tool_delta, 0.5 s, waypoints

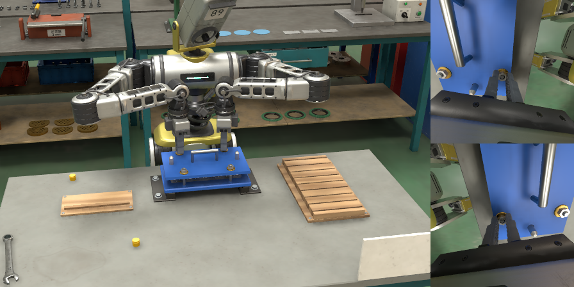R -113 890 1710, 0 100 0, 28 -1 -96, 16. L 34 891 1735, 0 100 0, 4 0 100, 16. Base. Camera 1002, 0 45 89, 100 -1 0

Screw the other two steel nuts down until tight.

R500499500500499629484 L499500500499499629484 B500500500
